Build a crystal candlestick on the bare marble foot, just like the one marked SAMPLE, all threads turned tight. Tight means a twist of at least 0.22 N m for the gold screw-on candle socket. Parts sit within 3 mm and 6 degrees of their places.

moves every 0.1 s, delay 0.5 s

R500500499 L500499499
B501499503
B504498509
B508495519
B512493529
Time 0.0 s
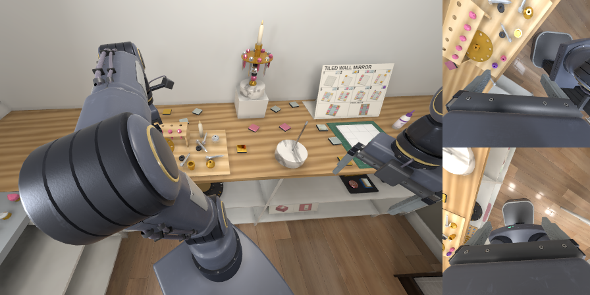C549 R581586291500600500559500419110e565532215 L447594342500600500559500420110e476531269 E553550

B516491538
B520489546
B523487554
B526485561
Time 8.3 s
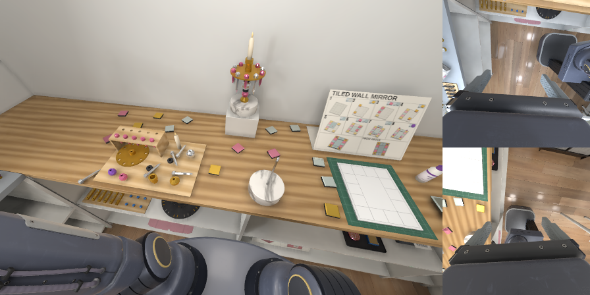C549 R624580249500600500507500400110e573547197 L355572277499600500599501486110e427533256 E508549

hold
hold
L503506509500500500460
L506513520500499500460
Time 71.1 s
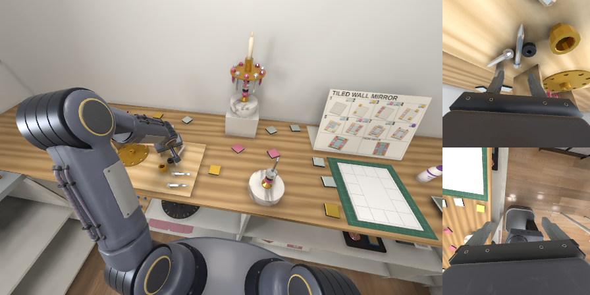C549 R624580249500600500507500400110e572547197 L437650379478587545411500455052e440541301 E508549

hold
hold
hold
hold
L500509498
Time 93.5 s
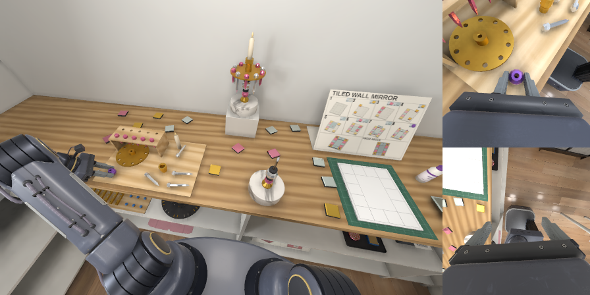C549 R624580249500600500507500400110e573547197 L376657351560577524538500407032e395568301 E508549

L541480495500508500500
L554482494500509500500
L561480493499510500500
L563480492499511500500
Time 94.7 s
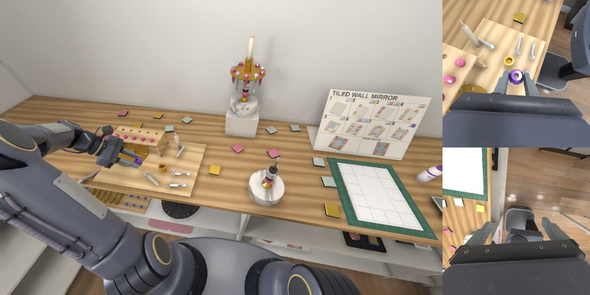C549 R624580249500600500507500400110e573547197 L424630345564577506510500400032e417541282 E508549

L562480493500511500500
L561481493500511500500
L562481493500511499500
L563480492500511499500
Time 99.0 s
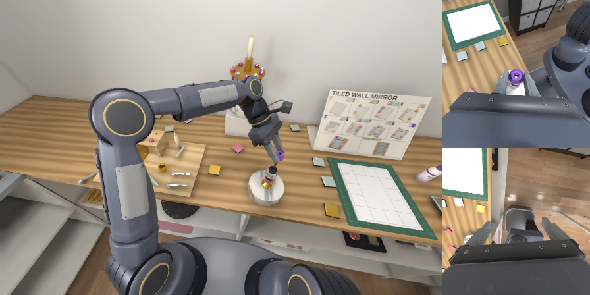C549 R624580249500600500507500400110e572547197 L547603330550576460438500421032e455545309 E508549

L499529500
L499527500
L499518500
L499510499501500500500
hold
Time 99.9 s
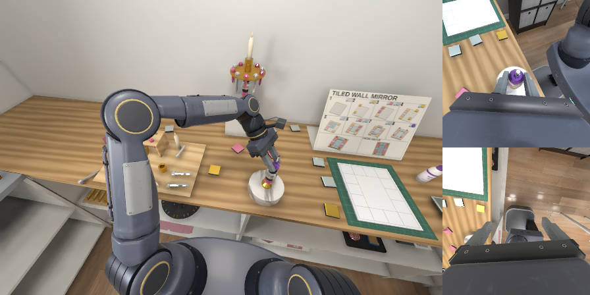C549 R624580249500600500507500400110e572547197 L548618330550577460438500422032e456548313 E508549

hold
hold
hold
L493491504
L486481509
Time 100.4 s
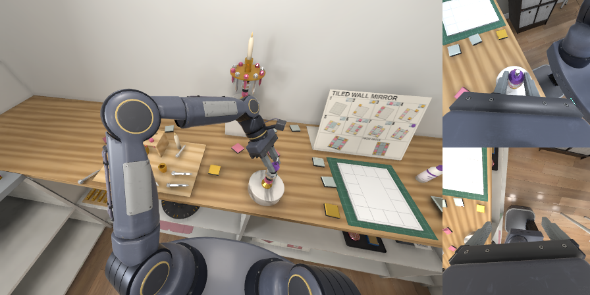C549 R624580249500600500507500400110e572547197 L548618330550577460438500422042e456548313 E508549

L478474512500499500500
L471473511500496500500
L460481502501490500500
L449490493501484501500
L441494487500480502500
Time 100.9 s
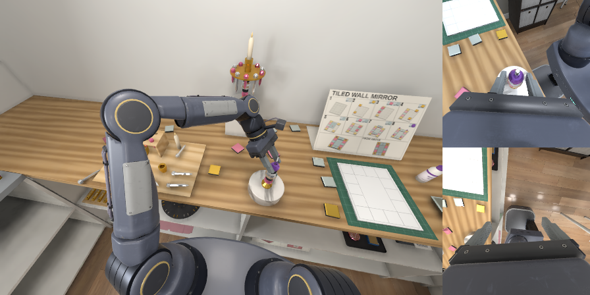C549 R624580249500600500507500400110e572547197 L546615331550577460438500422042e454547312 E508549

L436495486500478502500
L434496486501477502500
L434496485501477502500
L432496485500477503500
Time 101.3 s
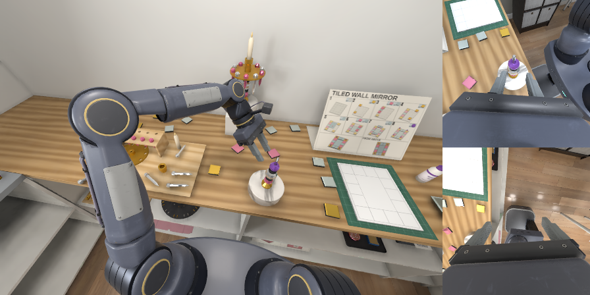C549 R624580249500600500507500400110e572547197 L531606334554577467447501415042e440541300 E508549

L434497486499477503500
L431498487499476502500
L431499490500476502500e502509442
L431504498499476503500
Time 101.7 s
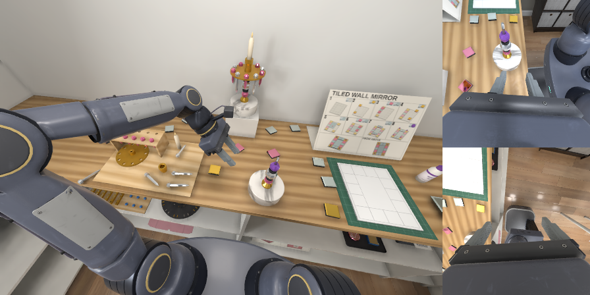C549 R624580249500600500507500400110e572547197 L504604328560579487479501402042e425535270 E508549

L433510508498476503500
L435518520498475503500
L439524531499476503500
L444529539499478503500
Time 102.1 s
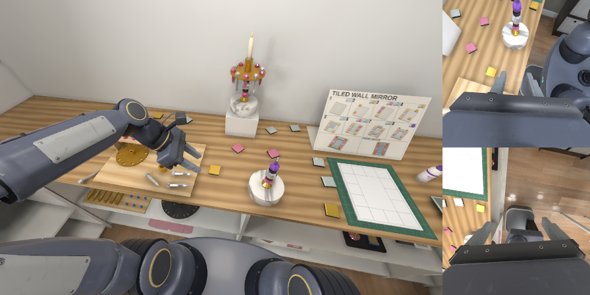C549 R624580249500600500507500400110e572547197 L475603323559580509515500401042e424537241 E508549

L448532544499478503500
L451533545498479502500
L451533546498479502500
L452533545499479502500
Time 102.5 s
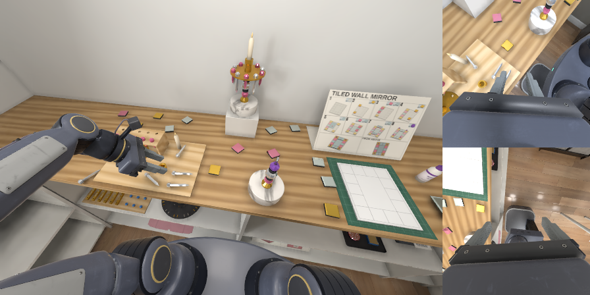C549 R624580249500600500507500400110e572547198 L447609328550582528549500413042e427536240 E508549

L451533545499478502500
L451533544499478502500
L451533544499479502500
L453532543499480502500
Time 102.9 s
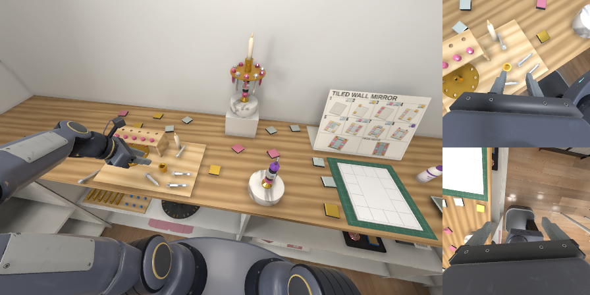C549 R624580249500600500507500400110e572547197 L425622346537584540574499433042e425534261 E508549

L458529539499481501500
L468523530499485501500
L479515520499491501500
L489507511500495501500
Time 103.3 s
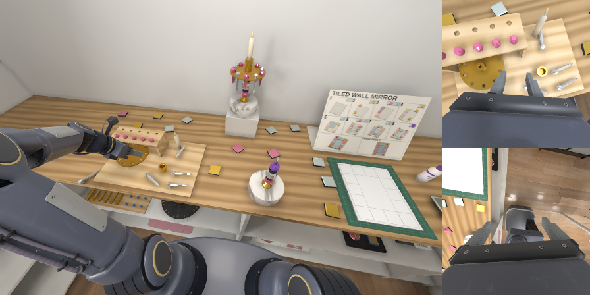C549 R624580249500600500507500400110e572547197 L405636364522585547591499460042e421540285 E508549

hold
hold
hold
hold
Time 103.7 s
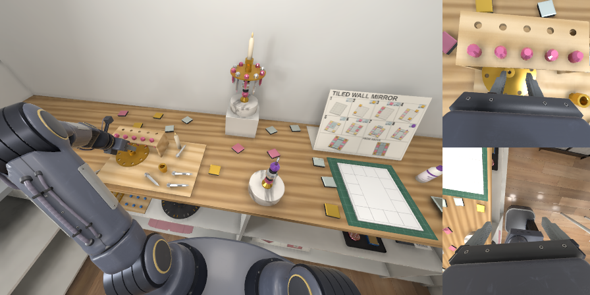C549 R624580249500600500507500400110e573547197 L389647378509587549599500483042e418548300 E508549

hold
L501500500
L502500499
hold
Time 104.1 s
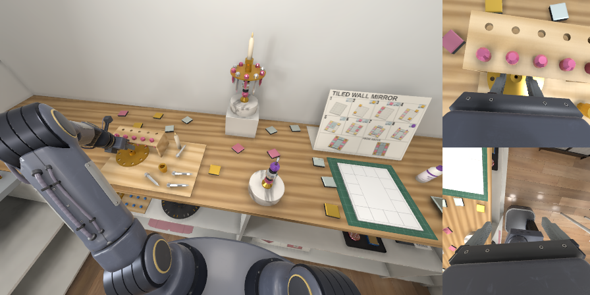C549 R624580249500600500507500400110e573547197 L387648380507587549599500486042e418549301 E508549

hold
hold
L500508500
L499517499
L499521499
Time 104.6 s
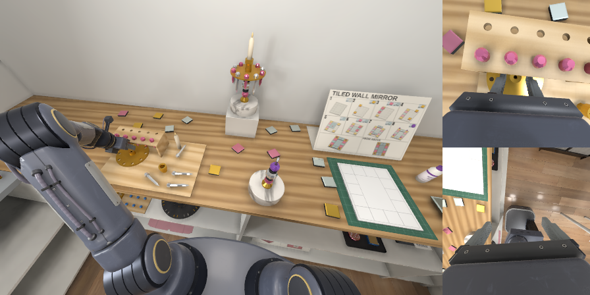C549 R624580249500600500507500400110e573547197 L387649380507587549599500486042e418549301 E508549

L500518499
L500511499
hold
hold
hold
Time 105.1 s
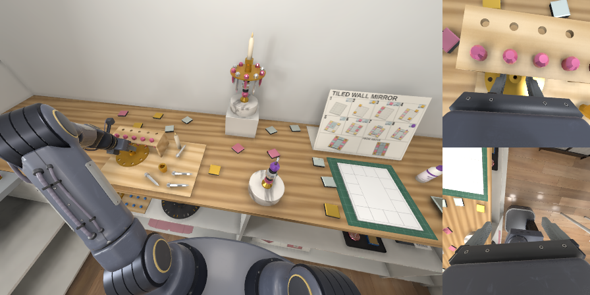C549 R624580249500600500507500400110e573547197 L387653380507587549599500486042e416552303 E508549

hold
L500499499500500500475
hold
hold
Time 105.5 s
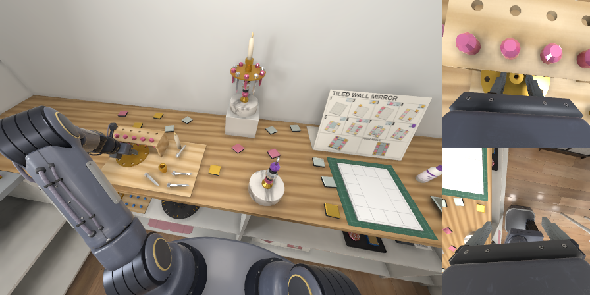C549 R624580249500600500507500400110e573547197 L387657380507587549599500486042e415553304 E508549

hold
hold
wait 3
L500491499
L500484497
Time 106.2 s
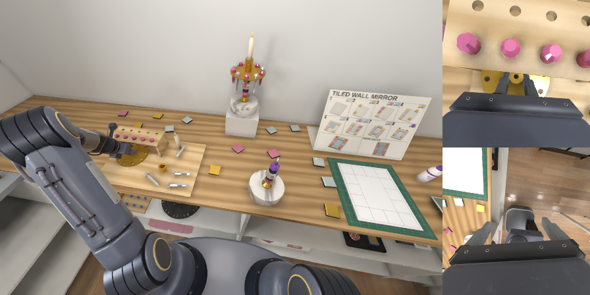C549 R624580249500600500507500400110e573547197 L387657380507587549599500486029e415553304 E508549

L499485488
L497492479
L495496474
L495497472
L496498472
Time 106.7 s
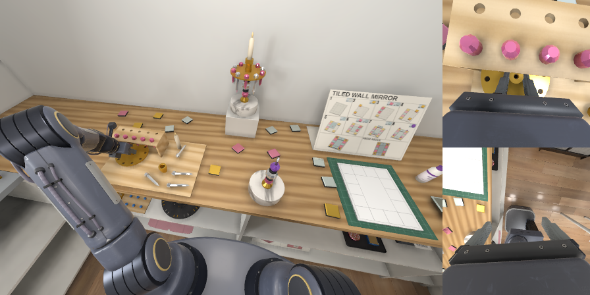C549 R624580249500600500507500400110e573547197 L387654380507587549599500486029e416551302 E508549

L496497473
L497493478
L499487483499501500500
L506482488494502501500
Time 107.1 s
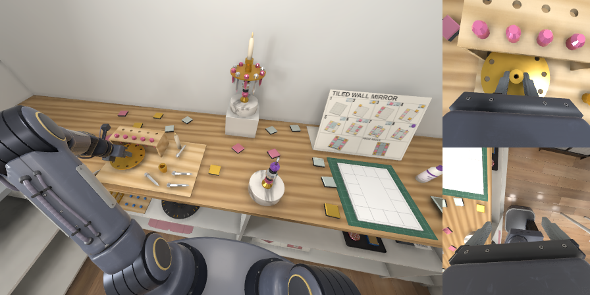C549 R624580249500600500507500400110e573547197 L385652368507587549599500486029e415547295 E508549

L516478491488504501500
L533475491483509503500
L548473488483513504500
L559473487489515504500
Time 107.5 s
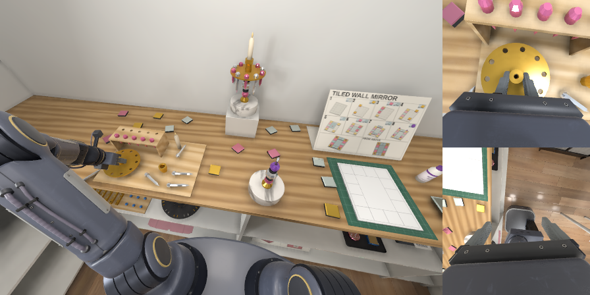C549 R624580249500600500507500400110e573547197 L384649360507587549599500485029e415544288 E508549

L563474488495516502500
L566475489499517500500
L565477490500516499500
L565476490500516499500
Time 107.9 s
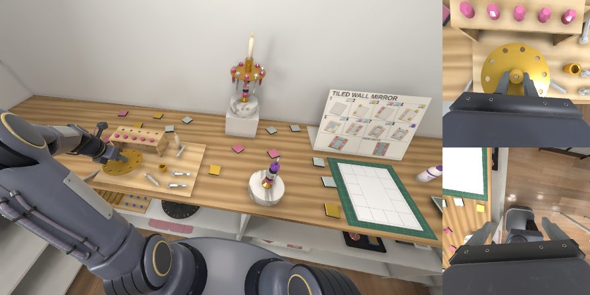C549 R624580249500600500507500400110e573547197 L397639356508595529596500473029e423538283 E508549

L565476490500517500500
L565476489500517500500
L566476489499517499500
L566475489499517499500
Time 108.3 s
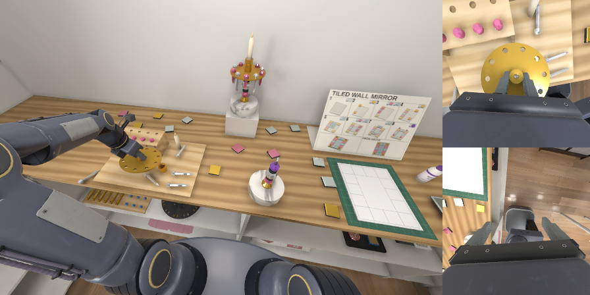C549 R624580249500600500507500400110e572547197 L428627350513597523586501449029e425535269 E508549

L564476490500517499500
L565476490500517499500
L565476490500517499500
L565475489500517500500
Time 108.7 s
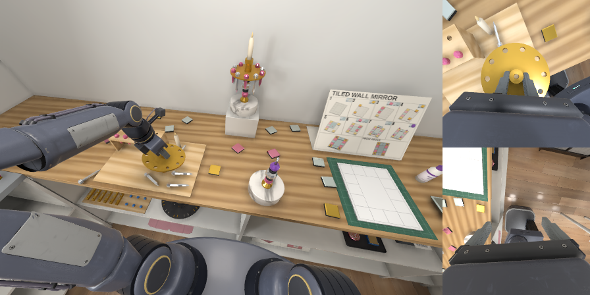C549 R624580249500600500507500400110e572547197 L453618346517597519572500431029e424535264 E508549

L565475489500517500500
L565476489500517499500
L563477489500516499500
L564476489500517499500
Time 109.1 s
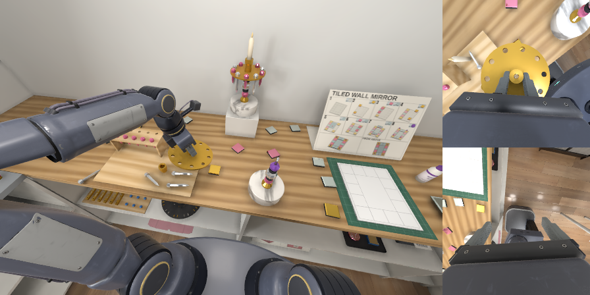C549 R624580249500600500507500400110e572547197 L480608342522597514553500415029e427534269 E508549

L562476489500516499500
L561479489500516498500e538503520
L557485490501514495500
L549499492501512486500
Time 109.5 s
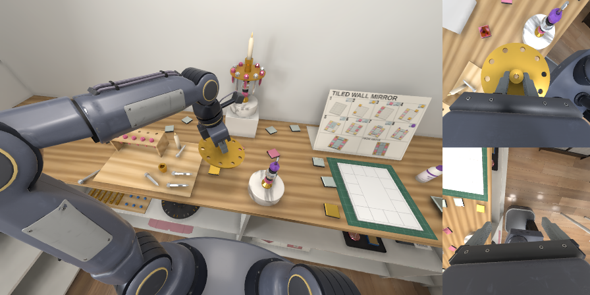C549 R624580249500600500507500400110e572547197 L509598337524597508530500405029e437533280 E508549

L540513493501510479500
L523520496500506483500
L510519498500502490500
L502512500
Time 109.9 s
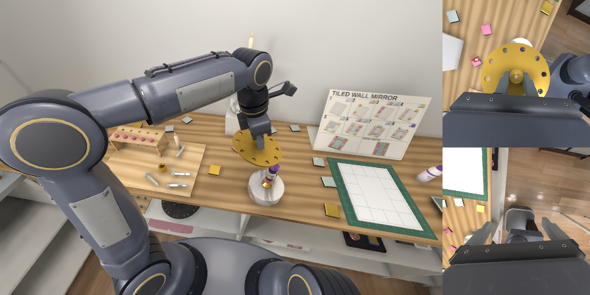C549 R624580249500600500507500400110e572547197 L535589332528596502507500400029e453535289 E508549

L499504500
hold
hold
hold
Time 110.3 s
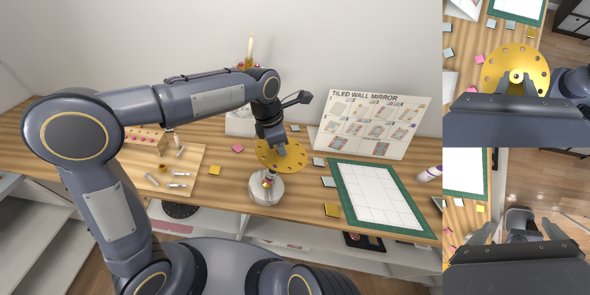C549 R624580249500600500507500400110e572547197 L548596330548587498496500400029e452536292 E508549

hold
L497499500
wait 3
L498501499
L498503500500500499500
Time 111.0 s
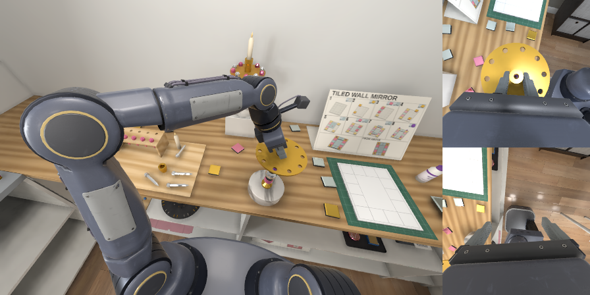C549 R624580249500600500507500400110e572547197 L548597330549587498497500400029e451536292 E508549

L498504500
L498504499500499500500
L499505499
L499505500
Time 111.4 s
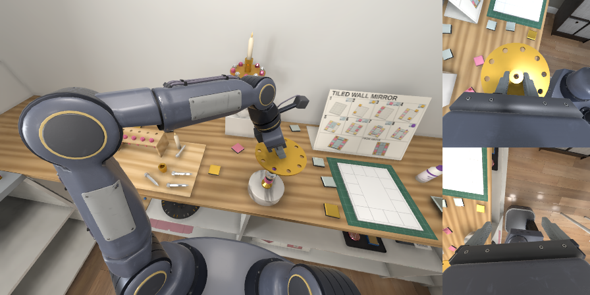C549 R624580249500600500507500400110e572547197 L547598330549587498497500400029e451536292 E508549

L498505500500499500500
L498505500
L499504499
L499504499
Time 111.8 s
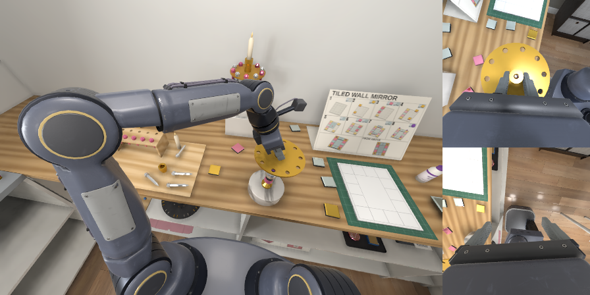C549 R624580249500600500507500400110e572547197 L547600330550587499498500400029e451536292 E508549

L498504499
L498502500
hold
hold
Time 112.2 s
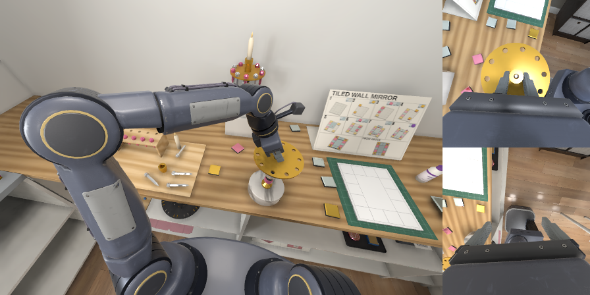C549 R624580249500600500507500400110e572547197 L547602330549587499499500400029e451536293 E508549

L499508500
L499516500
L498516499
L498512499
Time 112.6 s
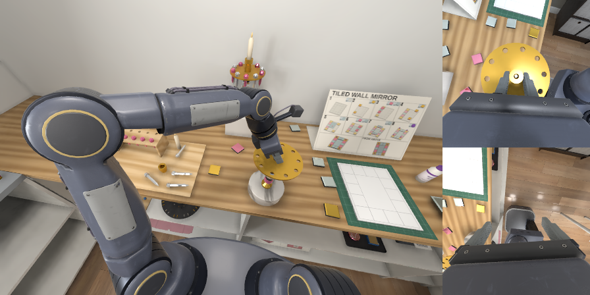C549 R624580249500600500507500400110e572547197 L547604330550587499499500400029e451536293 E508549

hold
hold
hold
L498500499500500500510
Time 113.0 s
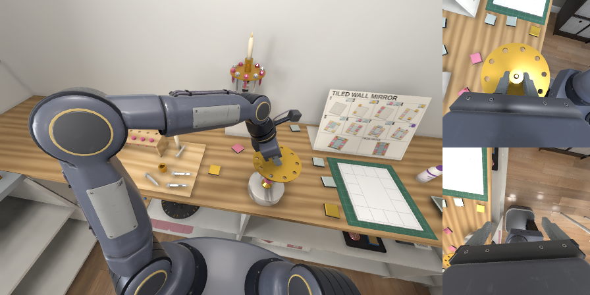C549 R624580249500600500507500400110e572547197 L547610330550587499499500400029e452537294 E508549

L498500499500500500509
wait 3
L499499500
hold
hold
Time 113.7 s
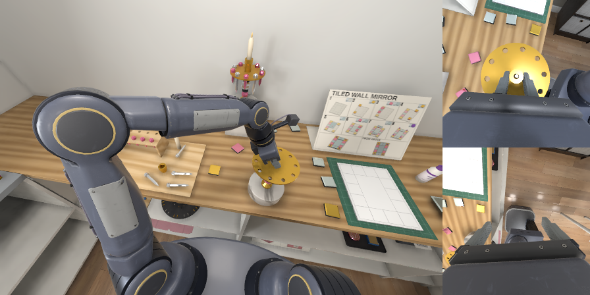C549 R624580249500600500507500400110e572547197 L547611330550587499499500400029e452537295 E508549

hold
hold
L499488499500500500510
L497476500
L488469502501497501500
